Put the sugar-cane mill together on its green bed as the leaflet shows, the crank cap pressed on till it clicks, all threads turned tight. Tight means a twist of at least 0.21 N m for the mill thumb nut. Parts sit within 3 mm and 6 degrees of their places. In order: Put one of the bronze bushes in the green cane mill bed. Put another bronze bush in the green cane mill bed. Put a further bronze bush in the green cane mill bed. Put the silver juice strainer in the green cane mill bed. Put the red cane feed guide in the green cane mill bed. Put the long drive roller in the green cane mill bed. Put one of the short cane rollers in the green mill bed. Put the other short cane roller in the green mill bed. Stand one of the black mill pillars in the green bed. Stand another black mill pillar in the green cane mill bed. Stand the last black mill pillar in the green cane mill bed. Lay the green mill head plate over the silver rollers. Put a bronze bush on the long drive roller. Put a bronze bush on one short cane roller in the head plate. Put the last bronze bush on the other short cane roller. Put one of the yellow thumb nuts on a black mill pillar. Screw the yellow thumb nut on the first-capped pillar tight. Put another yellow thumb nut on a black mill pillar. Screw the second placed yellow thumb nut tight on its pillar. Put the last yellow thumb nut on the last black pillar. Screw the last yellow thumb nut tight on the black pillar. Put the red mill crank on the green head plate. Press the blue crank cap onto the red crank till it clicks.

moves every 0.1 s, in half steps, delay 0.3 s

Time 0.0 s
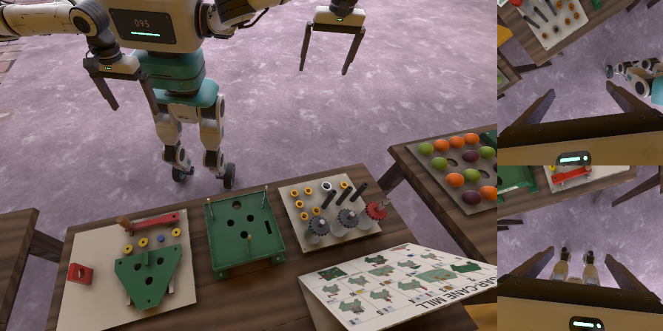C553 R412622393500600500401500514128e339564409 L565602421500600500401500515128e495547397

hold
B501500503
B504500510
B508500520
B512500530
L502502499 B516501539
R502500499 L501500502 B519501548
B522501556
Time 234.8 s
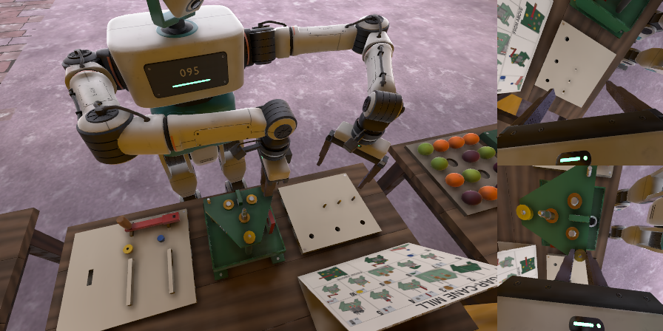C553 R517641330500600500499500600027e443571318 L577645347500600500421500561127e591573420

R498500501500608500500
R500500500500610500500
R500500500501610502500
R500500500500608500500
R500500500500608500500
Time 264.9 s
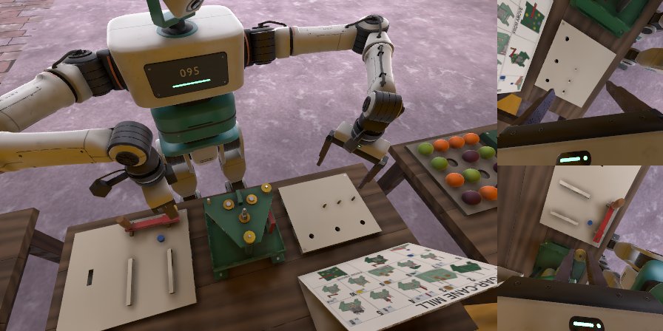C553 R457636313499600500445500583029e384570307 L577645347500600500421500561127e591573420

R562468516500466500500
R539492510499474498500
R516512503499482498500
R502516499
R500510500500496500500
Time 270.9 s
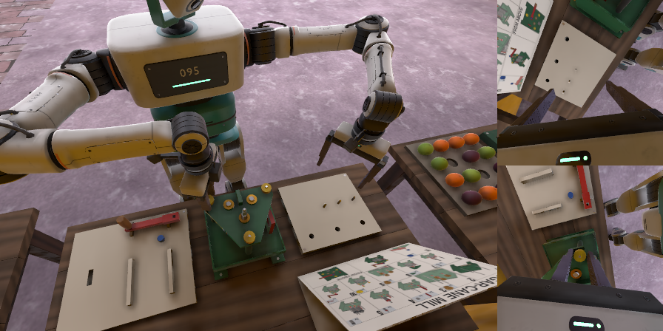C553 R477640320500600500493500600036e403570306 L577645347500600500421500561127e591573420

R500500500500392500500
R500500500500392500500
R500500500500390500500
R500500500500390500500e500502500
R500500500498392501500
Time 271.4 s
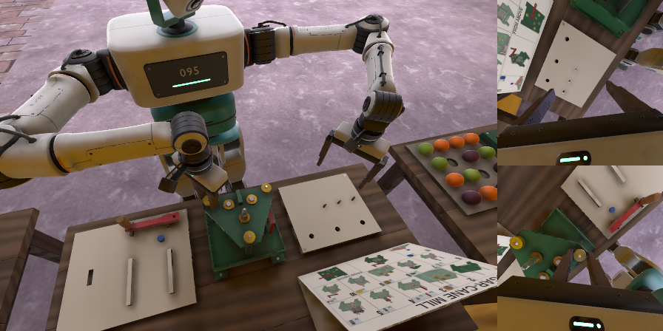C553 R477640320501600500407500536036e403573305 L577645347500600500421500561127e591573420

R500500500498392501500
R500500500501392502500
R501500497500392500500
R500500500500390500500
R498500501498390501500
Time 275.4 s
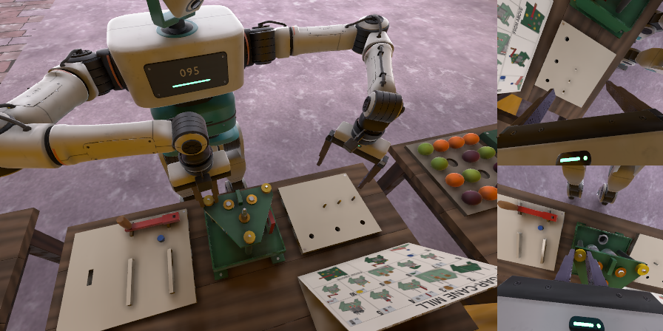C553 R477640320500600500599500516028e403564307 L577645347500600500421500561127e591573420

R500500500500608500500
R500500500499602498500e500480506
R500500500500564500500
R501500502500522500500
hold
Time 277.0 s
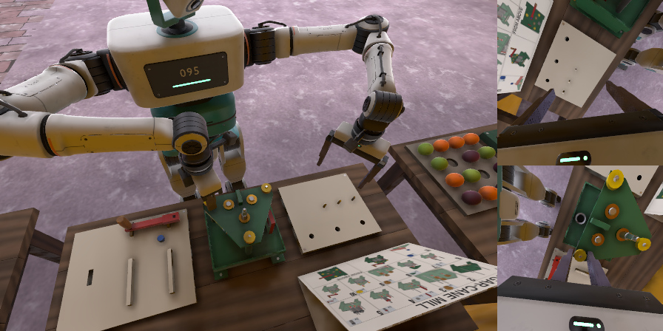C553 R477641320500600500555500417036e404560308 L577645347500600500421500561127e591573420

R500500500500392500500
R500500500500392500500
R500502500500390500500
R500502500500390500500e499508498
R500500500500392500500
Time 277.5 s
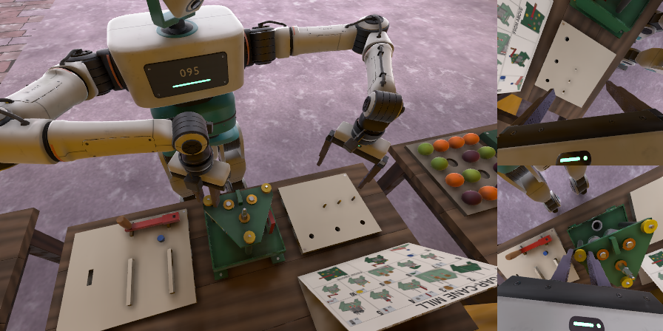C553 R477640320500600500599500489036e403565307 L577645347500600500421500561127e591573420

R500498500500392500500
R500500500500390500500
R500500500500390500500
R500500500500392500500
R500500500500392500500
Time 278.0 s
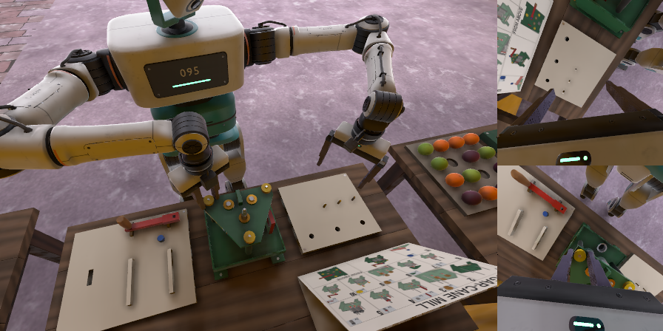C553 R477641320500600500560500580036e403568306 L577645347500600500421500561127e591573420

R500500500500392500500
R500500500500392500500e502506499
R500500500500390500500
R500500500500390500500
R500502500500392500500
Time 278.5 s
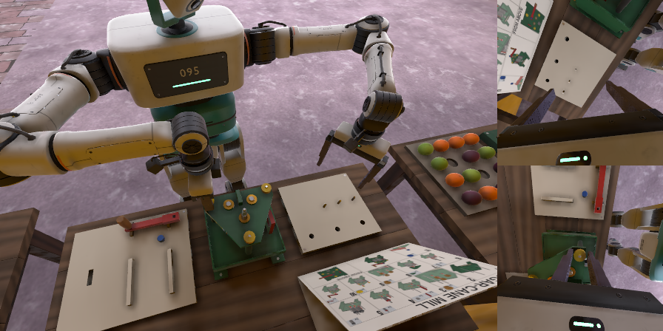C553 R477640320500600500453500588036e403571305 L577645347500600500421500561127e591573420

R500502500500392500500
R500500500500392500500e500500500
R500500500500392500500
R500500500500390500500
R500500500499390503500
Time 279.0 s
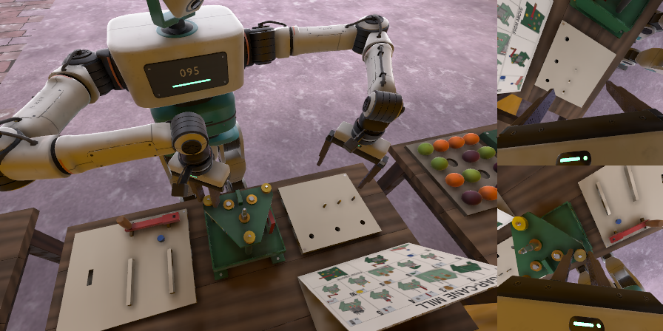C553 R477641320501600500401501516036e403573305 L577645347500600500421500561127e591573420

R499500498498392501500
R502500499500392500500
R500500500500392500500
R500500500500390500500
R500500500500398500500
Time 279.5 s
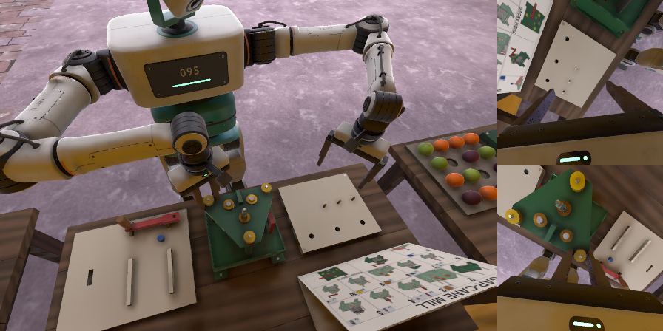C553 R477641320500600500435500424036e403576305 L577645347500600500421500561127e591573420

R500500500498438501500
R500500500498478501500
hold
R500500500500500500464
hold
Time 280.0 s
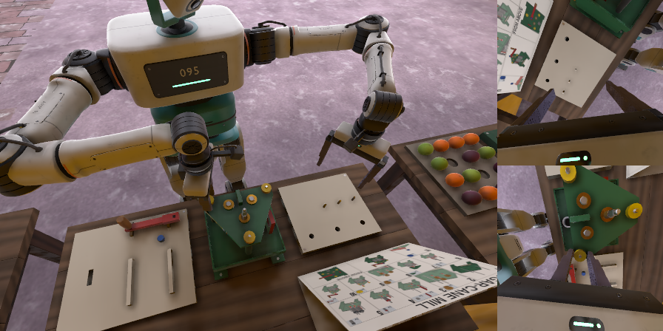C553 R477641320500600500499500400036e403577305 L577645347500600500421500561127e591573420

hold
hold
R500500500500508500500
R500500500500546500500e498490501
R500500500500586500500
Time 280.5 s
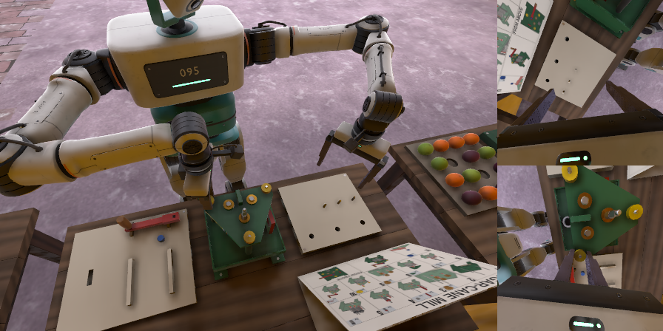C553 R477641320500600500499500400028e403577305 L577645347500600500421500561127e591573420

R500500500500606500500
R500500500500610500500
R500500500500608500500
R500500500500608500500
R501500502500610500500e498488501
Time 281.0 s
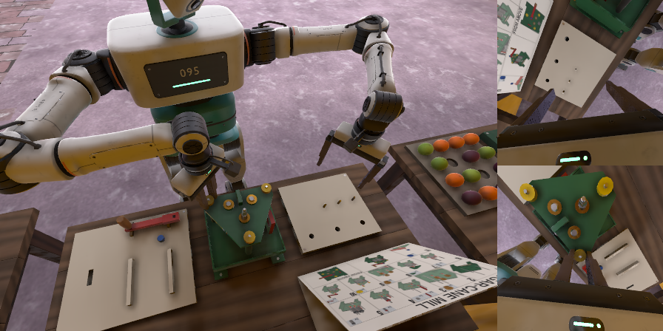C553 R477641320500600500424500435028e403576305 L577645347500600500421500561127e591573420

R501500502499610498500
R501500502499608498500
R501500502502608499500
R501500502502608499500
R501500502499610498500
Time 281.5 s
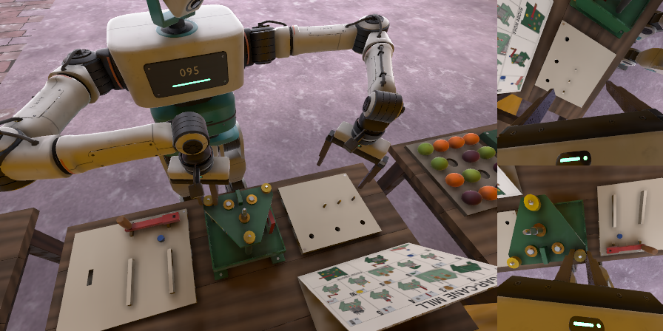C553 R477641320500600499405500531028e403573305 L577645347500600500421500561127e591573420

R501500502499610498500e499486503
R500500500499608498500
R500500500500608500500
R500500500500610500500
R500500500499610498500
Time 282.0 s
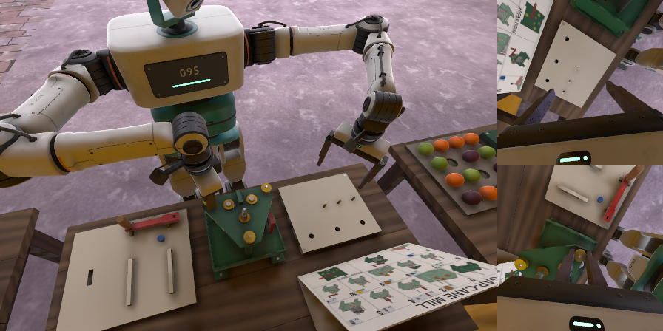C553 R477641320500600500477500597028e403571305 L577645347500600500421500561127e591573420

R500500500499608498500e499486503
R500500500500608500500
R500500500500610500500
R500500500500610500500
R500500500500608500500e501482504
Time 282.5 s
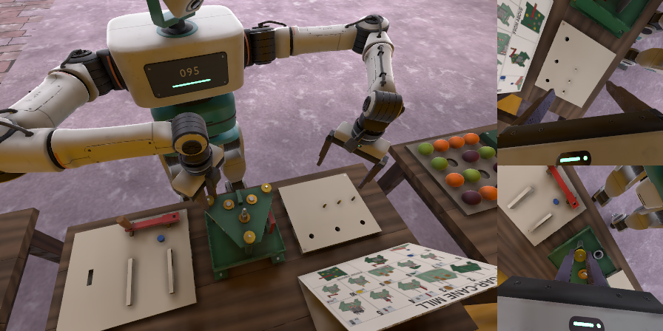C553 R477641320500600500564500577028e403568306 L577645347500600500421500561127e591573420

R500500500500608500500
R500500500500610500500
R500500500500610500500
R500500500500610500500
R500500500500608500500
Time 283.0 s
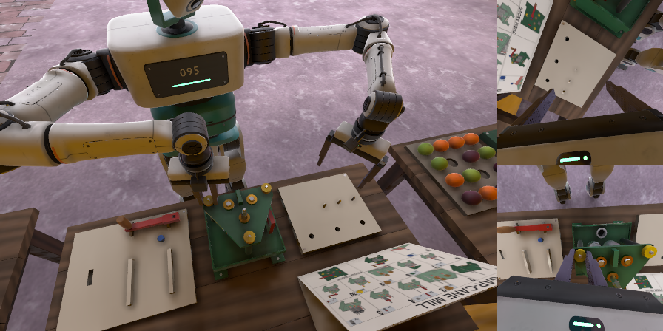C553 R477641320500600500597500475028e403564307 L577645347500600500421500561127e591573420

R500500500500600500500
R500500500500564500500
hold
R500500500500504500500
hold
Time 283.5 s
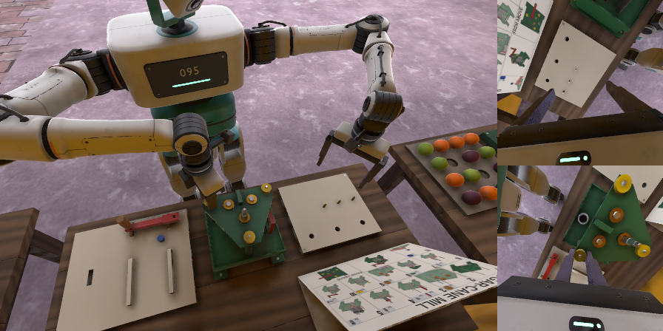C553 R477641320500600500551500414028e404561307 L577645347500600500421500561127e591573420

hold
R500500500500500500510
R500500500500500500508
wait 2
R500500500500492500500
R500500500500454500500e500500500
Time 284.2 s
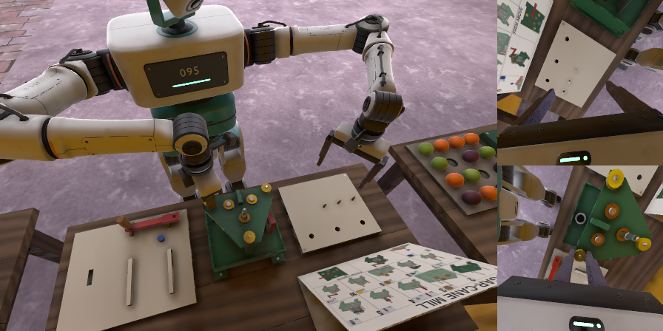C553 R477641320500600500549500413035e404561307 L577645347500600500421500561127e591573420

R500500500500414500500
R500500500500394500500
R500500500500390500500
R500500500500392500500
R500500500500392500500
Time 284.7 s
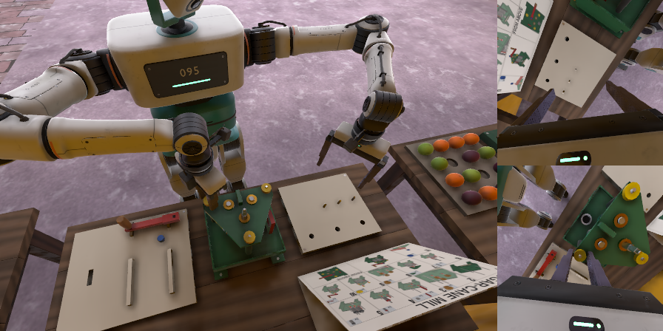C553 R477641320500600500587500451036e403563307 L577645347500600500421500561127e591573420

R500502500500390500500
R500500500500390500500
R500500500500392500500e497506499
R500500500500392500500
R500500500500392500500
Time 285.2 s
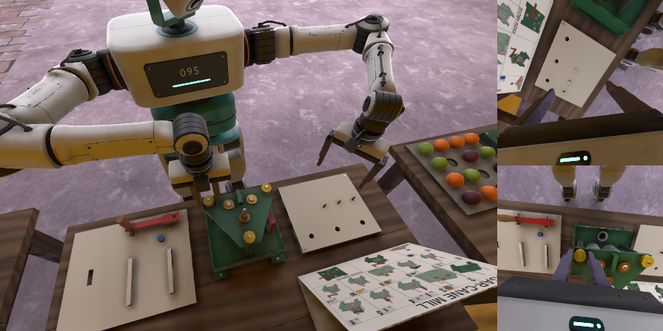C553 R477641320500600500587500549036e403568306 L577645347500600500421500561127e591573420

R500500500500390500500
R500500500500390500500
R500500500500392500500
R500500500500392500500
R500500500500392500500e497506499
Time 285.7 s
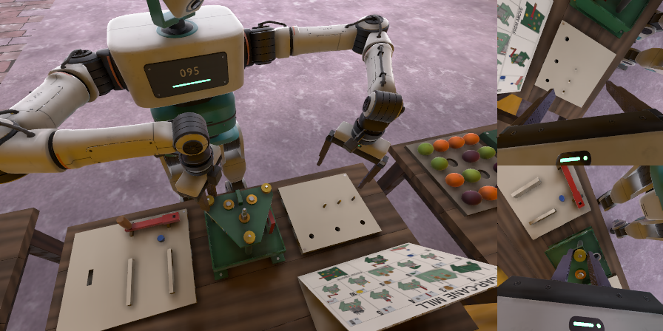C553 R477641320500600500502500600036e403570305 L577645347500600500421500561127e591573420

R500500500500392500500
R500500500500390500500
R500502500500390500500
R500500500500392500500
R500500500501392502500e502502499
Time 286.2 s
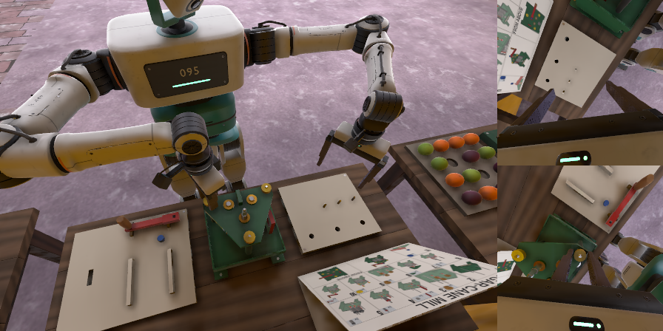C553 R477641320500600500422501563036e403573305 L577645347500600500421500561127e591573420

R500500500499392503500
R500500500498390501500
R500500500500390500500
R500500500500392500500
R500500500500392500500
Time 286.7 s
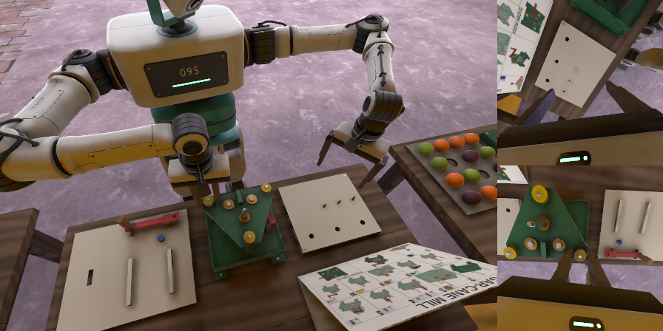C553 R477641320500600500406500465036e403575305 L577645347500600500421500561127e591573420

R500500500500392500500
R500500500500398500500
R500500500500436500500
hold
hold
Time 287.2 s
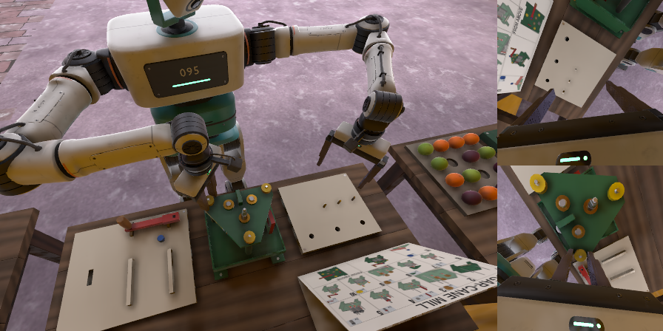C553 R477641320500600500481500402036e403578305 L577645347500600500421500561127e591573420

R500500500498500501464
hold
R500500500500500500500
hold
R500500500502508499500
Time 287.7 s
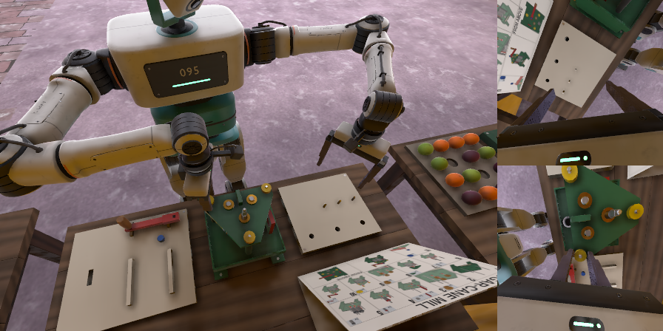C553 R477641320500600499499499400036e403578305 L577645347500600500421500561127e591573420

R500500500502546499500e498492501
R500500500502586499500
R500500500502606499500
R500500500502608499500
R500500500502608499500
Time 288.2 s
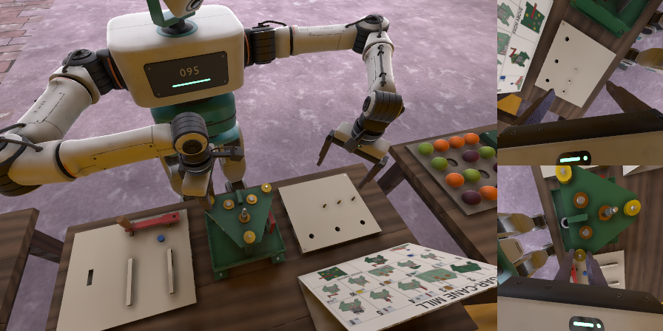C553 R477641320500600499467499406029e403576305 L577645347500600500421500561127e591573420

R500500500502610499500
R501500502501610497500e496488501
R501500502499608498500
R501500502499608498500
R500500500501610497500
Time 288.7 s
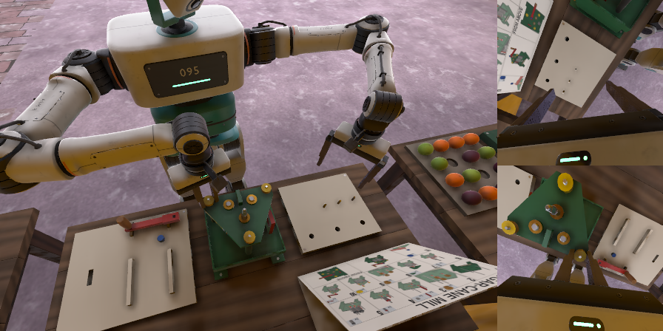C553 R477641320500600500405499470029e403575305 L577645347500600500421500561127e591573420

R500500500501610497500
R500502500499608498500
R501502502499608498500e499486503
R501502502499610498500
R500502500499610498500
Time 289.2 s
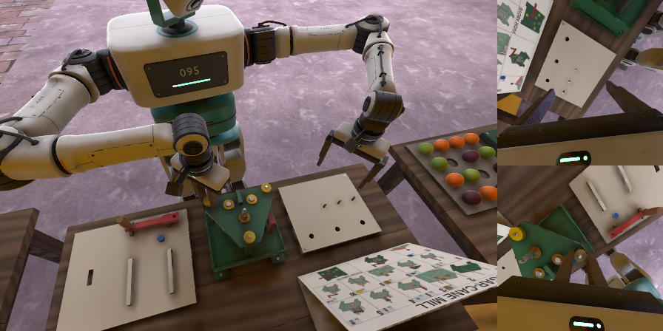C553 R477641320500600500425500566029e403573305 L577645347500600500421500561127e591573420

R500502500500608500500
R500502500498608501500
R500502500498610501500
R500502500500610500500
R500502500500608500500e501480504
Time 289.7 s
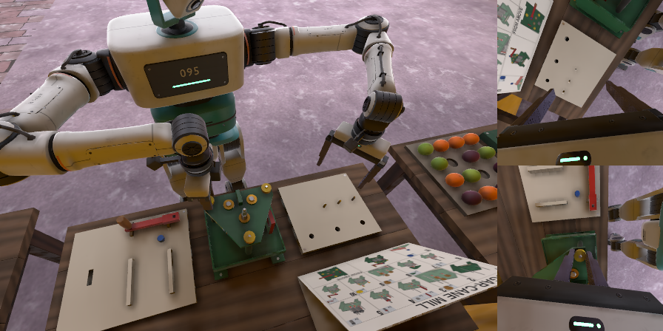C553 R477641320500600500528500596029e403570306 L577645347500600500421500561127e591573420

R500502500500608500500
R500502500500610500500
R500502500500610500500
R500502500500608500500
R500502500500608500500
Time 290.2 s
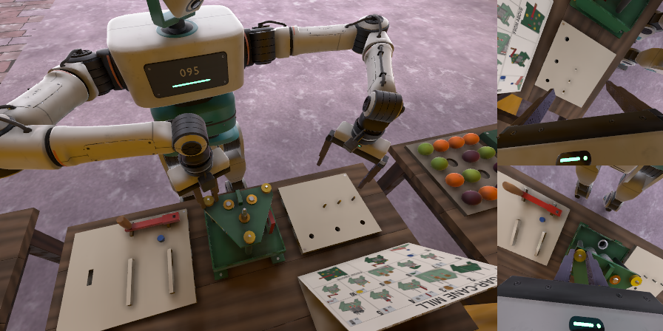C553 R477641320500600500594500535029e403566306 L577645347500600500421500561127e591573420

R500502500500608500500
R500502500500610500500
R500502500500602500500
R500502500500564500500
hold
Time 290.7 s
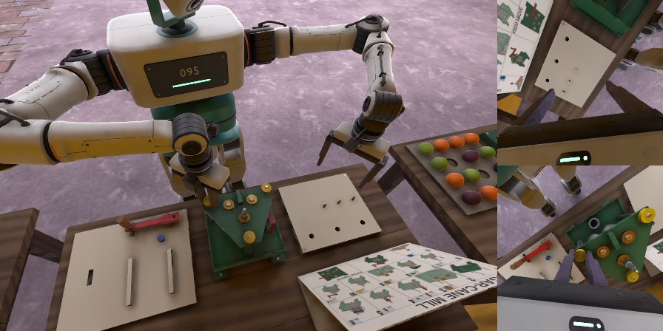C553 R477641320500600500579500438029e403563307 L577645347500600500421500561127e591573420

hold
hold
R500502500500500500510
R500502500500500500507
hold
hold
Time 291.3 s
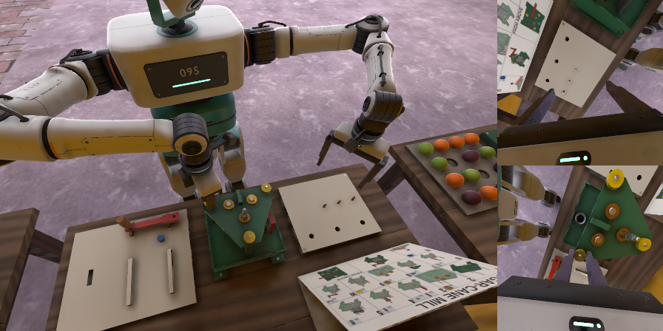C553 R477641320500600500549500413029e403562307 L577645347500600500421500561127e591573420

hold
hold
R500498500500474500500
R500498500500430500500
R500500500500402500500e499508498
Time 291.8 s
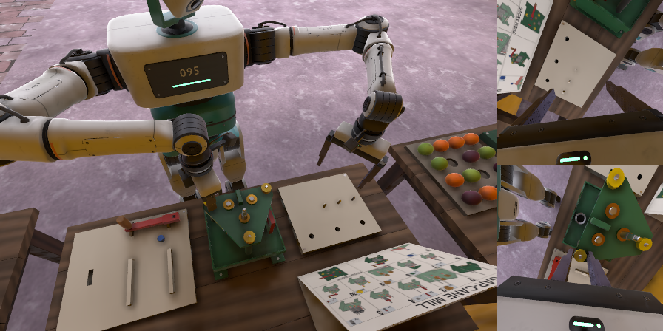C553 R477642320500600500549500413036e403562307 L577645347500600500421500561127e591573420

R500500500500392500500
R500500500500390500500
R500500500500392500500
R500500500500392500500
R500500500500392500500
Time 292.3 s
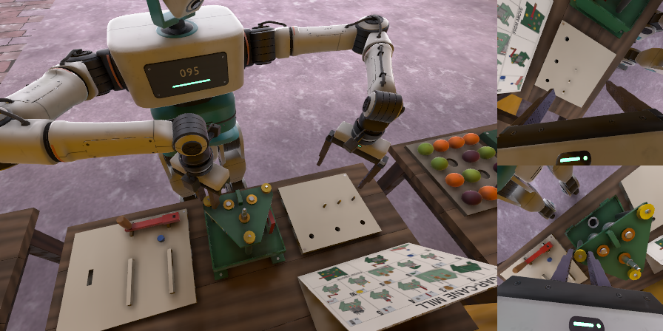C553 R477641320500600500595500470036e403565307 L577645347500600500421500561127e591573420

R500500500500392500500
R500500500500390500500e499508498
R502500499500390500500
R500500500500392500500
R500502500500392500500
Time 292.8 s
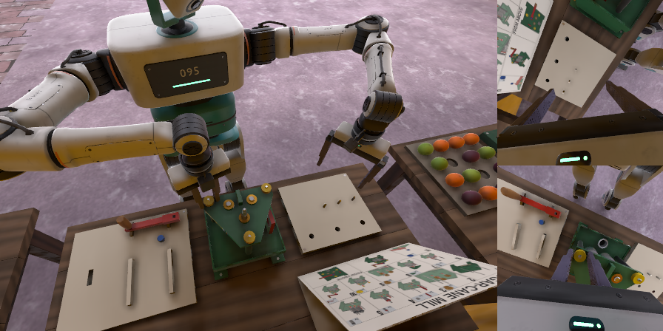C553 R477641320500600500568500573036e403569306 L577645347500600500421500561127e591573420

R500500500500390500500
R500500500500390500500
R500500500500392500500e497506499
R500500500500392500500
R500500500500392500500
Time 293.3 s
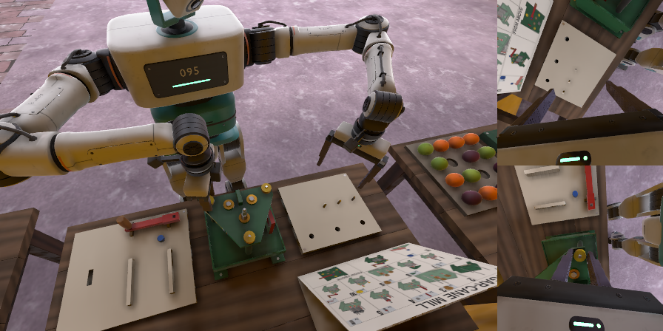C553 R477641320500600500482500598036e403572305 L577645347500600500421500561127e591573420

R500500500500392500500
R500500500500390500500
R500500500500390500500e500502500
R499500498500392500500
R499500498500392500500
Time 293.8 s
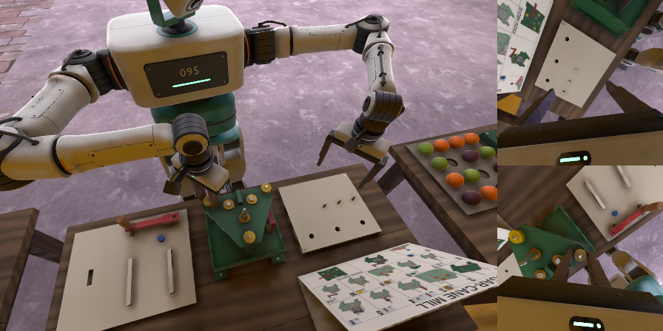C553 R477641320500600500407500536036e403574305 L577645347500600500421500561127e591573420

R500500500498392501500
R500500500498392501500
R501500502501390502500
R500502500501390502500
R500500500500392500500
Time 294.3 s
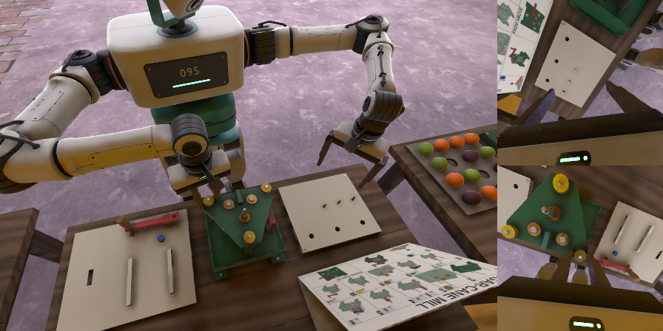C553 R477641320501600499421500439036e403576305 L577645347500600500421500561127e591573420

R500500500500416500500e500500500
R500500500500458500500
hold
R500500500
R500500500500502500464
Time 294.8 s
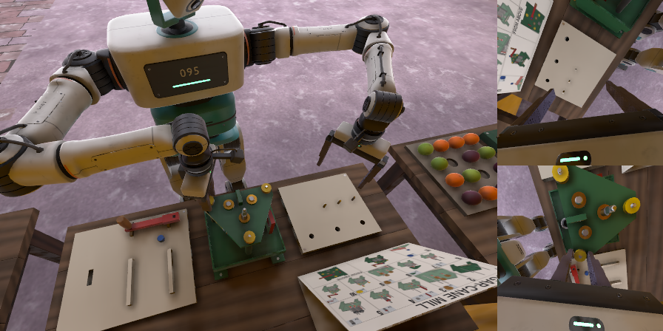C553 R477641320500600500498500400036e403577305 L577645347500600500421500561127e591573420

hold
hold
hold
hold
hold
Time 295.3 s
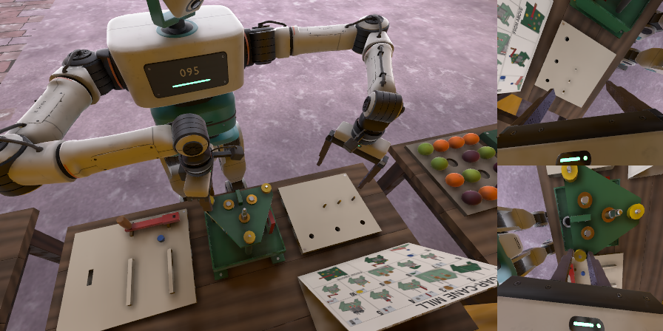C553 R477641320500600500499500400036e403577305 L577645347500600500421500561127e591573420

hold
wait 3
R500500500500524500500
R500500500500568500500
R500500500500600500500
R500500500500608500500
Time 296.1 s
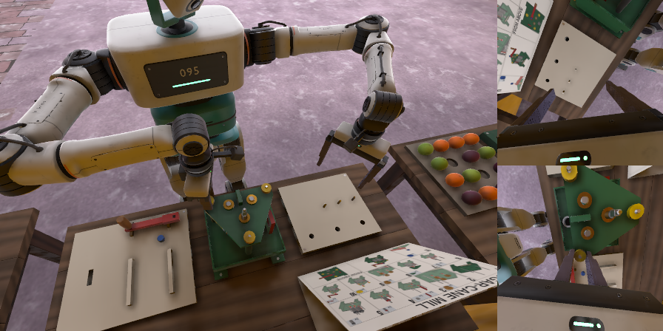C553 R477641320500600500497500400028e403577305 L577645347500600500421500561127e591573420

R500500500500610500500e498490501
R500500500500610500500
R500500500500610500500
R500500500500610500500
R501500502500610500500
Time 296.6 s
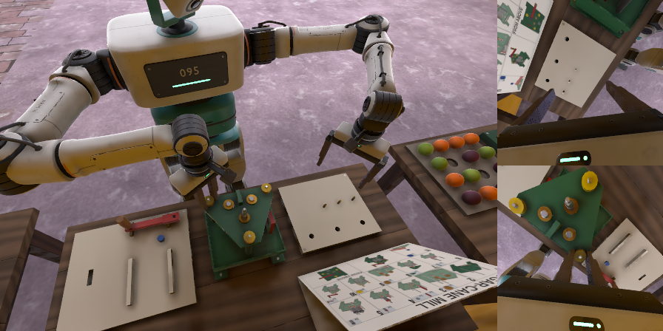C553 R477641320500600500418500443028e403576305 L577645347500600500421500561127e591573420

R501500502500610500500e501486502
R501500502500610500500
R501500502500610500500
R501500502500610500500
R501500502500608500500
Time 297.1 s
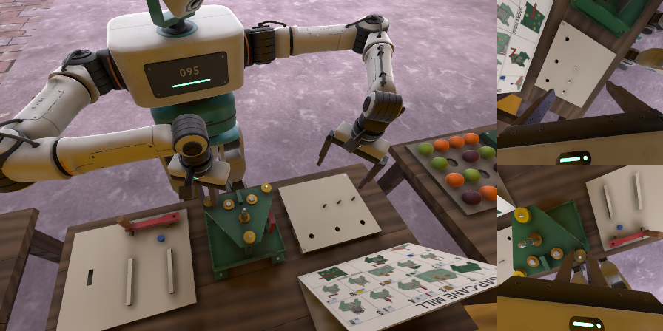C553 R477641320500600500409500542028e403573305 L577645347500600500421500561127e591573420

R501500502500608500500
R500500500500610500500
R500500500500610500500e499482503
R500500500500610500500
R500500500500610500500
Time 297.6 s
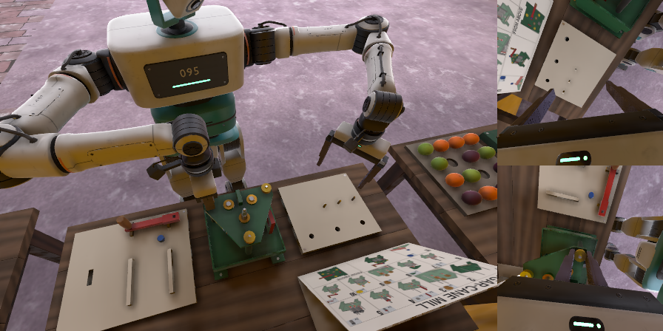C553 R477641320500600500500500600028e403571305 L577645347500600500421500561127e591573420

R500500500500610500500
R500500500500610500500
R500500500500610500500
R500500500500610500500
R500500500500610500500
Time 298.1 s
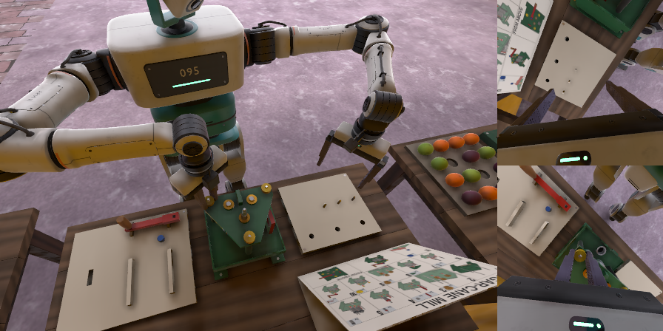C553 R477641320500600500586500551028e403568306 L577645347500600500421500561127e591573420

R500500500500612500500
R500500500500614500500e499480504
R500500500500590500500
R500500500500546500500
hold
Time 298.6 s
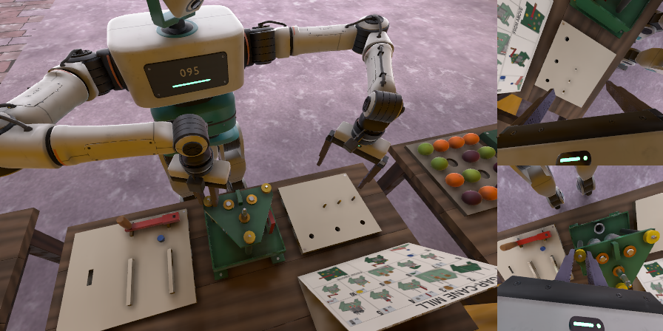C553 R477642320500600500593500463029e403564307 L577645347500600500421500561127e591573420

hold
R500500500500524500500
R500500500500542500500
R500500500500530500500
hold
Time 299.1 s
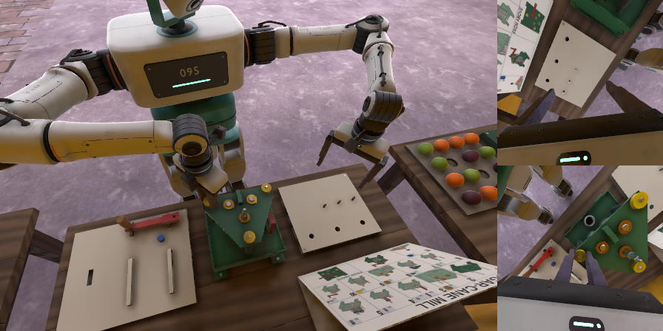C553 R477642320500600500573500432028e403563307 L577645347500600500421500561127e591573420

hold
R500500500500504500513
hold
hold
hold
hold
